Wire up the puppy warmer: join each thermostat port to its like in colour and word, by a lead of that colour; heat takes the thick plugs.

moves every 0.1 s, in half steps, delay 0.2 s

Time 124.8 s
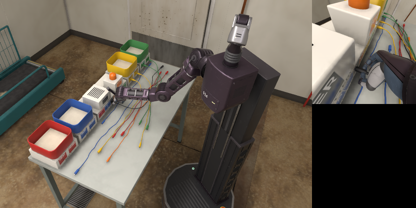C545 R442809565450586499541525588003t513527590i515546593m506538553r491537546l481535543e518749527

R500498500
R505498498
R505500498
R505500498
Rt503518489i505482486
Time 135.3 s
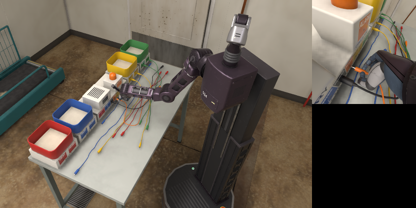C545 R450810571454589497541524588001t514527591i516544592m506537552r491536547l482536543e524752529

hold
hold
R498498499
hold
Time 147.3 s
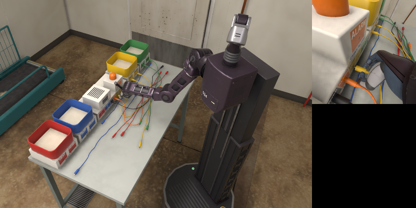C545 R451810579449586500541524588004t514527590i515547592m505538553r491536547l481535542e524753529

Rt502508497i502492495l500500501
Rt502510496i502490494
Rt502512495i502489493
Rt502513494i502488492
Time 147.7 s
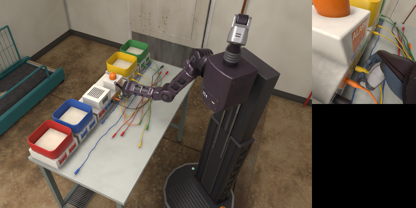C545 R451810579449586501541524588003t514527590i516547592m505538553r491536547l481535543e524752529

R494498500t503518491i503484488l501500500
R484496502t504519490i503482487
R477496503501500503500t504519489
R472496504
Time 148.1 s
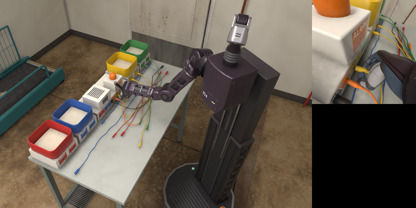C545 R450810579449586501541524588002t514528590i516547591m505538553r491536547l481535543e523752530

R474496505
hold
R486496503
R490496502
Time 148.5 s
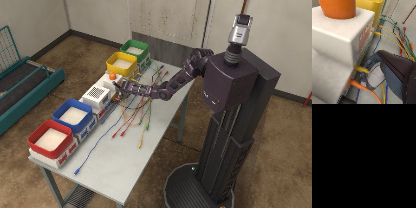C545 R448810580449586501542524588002t513528589i515547591m505538553r491536547l482535543e520750531

R492498503
hold
hold
R498498499
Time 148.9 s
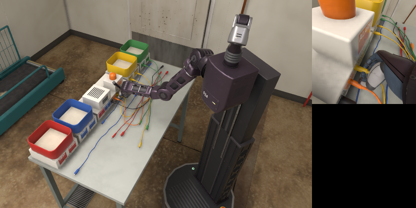C545 R449810580449586501541524588002t513528589i515547591m505538553r491536547l482535543e521751530

R503498497
R504498495
Rt502519489
hold
Rt501515492i503485491
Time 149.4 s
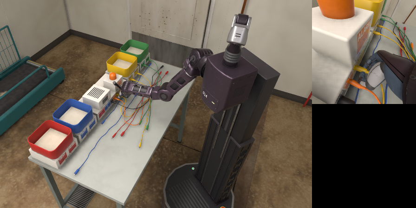C545 R449810579448586501541524588002t515528590i515547591m505538553r491536547l482535543e522752530

Rt501512494i502488493
Rt502514493i503486492
Rt502516492i503484490
R502498496t502518490i503483488
Rt502517491i504483489
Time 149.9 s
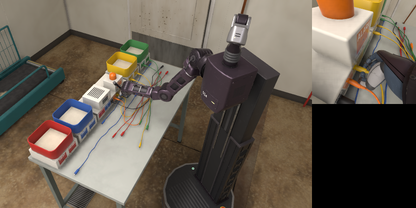C545 R449810579448586501541524588003t514528590i516547592m505538553r491536547l482535543e522752530

Rt501512494i502487493
hold
Rt502514493i503486491
Rt501516491i502484488
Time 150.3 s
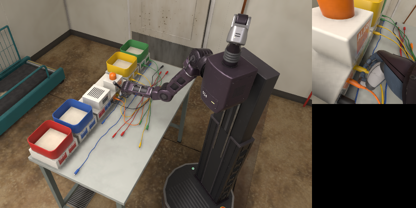C545 R449810579448586501541524588003t515528590i517548592m505538553r491536547l482535543e523752529

Rt501508496i501491495
R503498497t499500500i501499500
R506494496t500498500i501502500
R507488494t499496500i500504500
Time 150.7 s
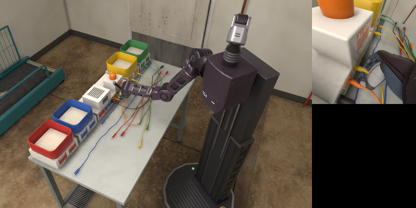C545 R449810579448586501541524588004t515527590i517548593m505538553r491536547l482535543e523752529

R512478488500496500500t499492501i500510499m500499502r500500501l500500501
R517466479503492499500t499494500i498509499m500499506r501497503l501498504
R526462463504482500500t500498500i498505499m500498506r500499504l500499503
R531464441504468500500i498500500m500500505r500498504l501498504
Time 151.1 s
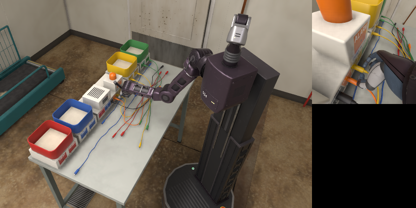C545 R451806577449586500539524589015t514520591i516558592m505537555r491535548l482535544e526754527

R534468423505456498500i499499500m500500504r500500505l500500503e579530481
R535472411507448499500l500500501e586526486
R534478406507446499500m500500502l500500501e584520491
R535484404506444500500r500500502l501499502
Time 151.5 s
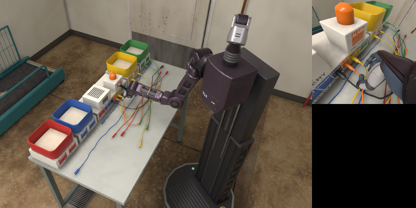C545 R458800563451587490515520597014t514521591i514558592m505536561r492534554l482534548e541760523

R534490406506444500500
R533494405508444501500e575502522
R533498405507444503500e570492557
R533500405506444502500e558484585
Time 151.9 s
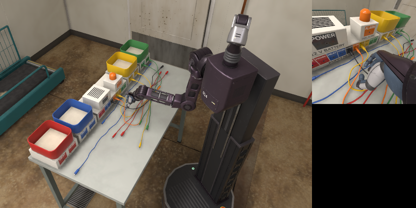C545 R465797542458588476473513595014t514521591i514558592m505536562r492534556l482533550e557762523

R534500406506442502500e542476597
R533502403506442502500e527474587
R534502402505442504500
R534504402503444503500
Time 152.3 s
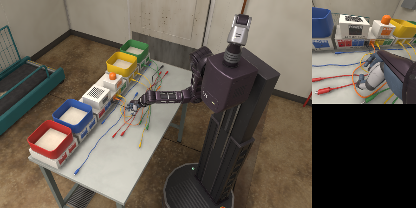C545 R471797526466588467443509582014t514521591i514558592m505536562r492534556l482533550e566758539

R533508405505446504500
R530516411504448506500
R527526418502450505500
R527536420502454505500
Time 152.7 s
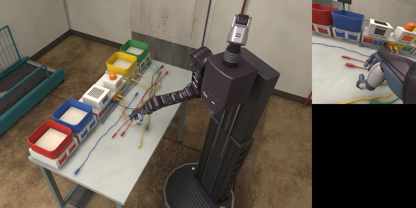C545 R478799507478588459417505556014t514521591i514558592m505536562r492534556l482533550e568756543

R524540426502458505500
R523540429500460504500
R519534443501466503500
R514524460501478503500
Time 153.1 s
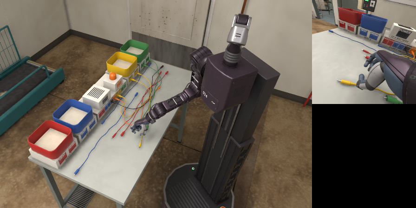C545 R484806492487588455404501529014t514521591i514558592m505536562r492534556l482533550e566756544

R509514478501488503500
R504504491500494500500
R500500496
hold
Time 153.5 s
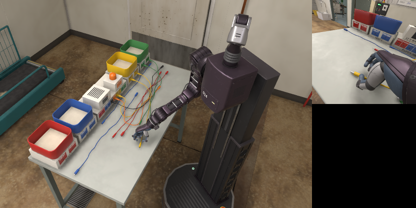C545 R486810487491589454402500518014t514521591i514558592m505536562r492534556l482533550e565756544

hold
hold
hold
R500500500
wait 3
R499516497t500505500i500495500
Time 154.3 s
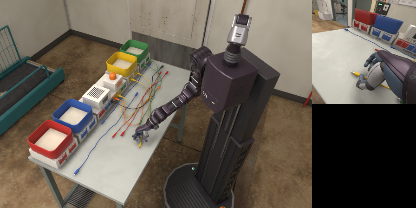C545 R486810487492589454402500518014t514521591i514558592m505536562r492534556l482533550e564756544

R500532496500498500500
R502538496i500495500
R501534498i501495500
R501522498i501495500
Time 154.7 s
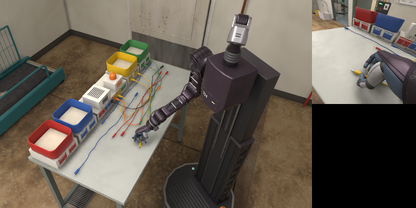C545 R486814486492588454401500517007t514525591i515553592m505536562r492534556l482533550e563757543

R501510498t501502500i501495500
R501504498t500502500i500495500
Rt500503500i500495500
R501506498t500500499i500498499
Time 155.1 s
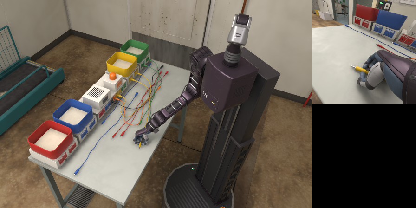C545 R486817487492588454401500517003t515527590i516548592m505536562r492534556l482533550e563757542

Rt500504497i501495496m500500499r500500498l500500499
Rt501509495i502491494m500500497l500500498
Rt501511495i502490494r500500497
Ri502490495m500500497l501500498
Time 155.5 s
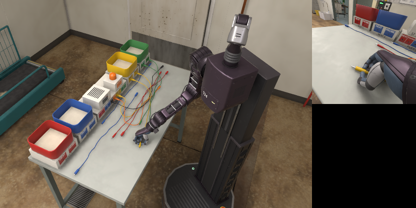C545 R486817487492588454401500517000t515528589i516546590m505536561r492534554l482533549e563757542

Rm500500497r500500498l501501498
Rr500500498
R500500500t501514493i503487492m500500497r500500498l500500498
R501492503t501515492r500500498l500500498
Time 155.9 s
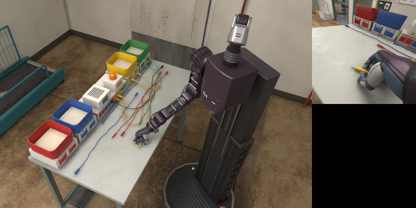C545 R486817487492588454401500517000t515528589i516545591m505536557r492534552l483533547e563757542

R501478507498502499500t501516492i503486491m500500498r500500498
R502462516498506499500t501512495i502489494m500501498r500500498l500500498
R500450530498514499500t501507497i501493496r500501498l500501498
R495440548498524499500e527488524
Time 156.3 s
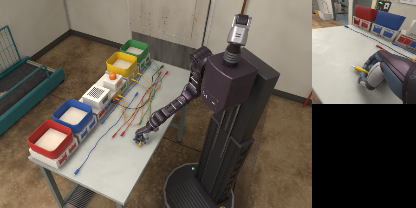C545 R486813488492588453402500518000t514529590i516545592m505537554r492534549l482533544e564756544

R493438564497534501500t501508496i502492495m500501499r500501499e534488516
R489438578496546500500t501510495i502490494l500501500
R488444586496552500500t501512494i502489493r499501499
R487452590496556500500t502513493i501488492e535500484
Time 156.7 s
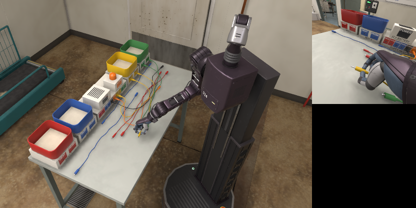C545 R484800503480587455410502543001t514528590i517545592m505538553r492535548l482535543e571754547

R485464593496558498500t503515492i502486491e517498496
R483476595496558498500t503516491i503485490r500501499e504500500
R483488595496556498500e492498510
R483496593495556496500e487502501
